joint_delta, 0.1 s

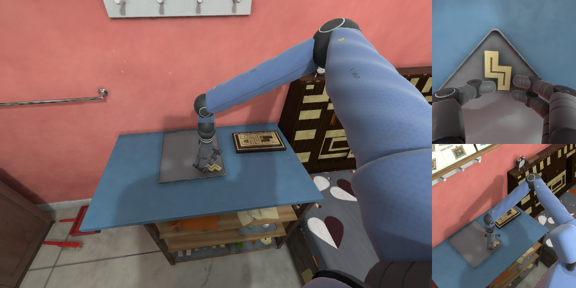R joints 103 26 -125 105 -58 4 39, 724 -109 25, 0 1 -100, -62 79 1, 29, tips 0 -26 159, 15 25 160, -15 25 161. Torso joints 687. Base. Camera 139 -23 728, 71 -16 -68, -22 -98 0

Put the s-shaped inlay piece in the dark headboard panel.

R495499499498502496499500i500499500m500500500 B500500500
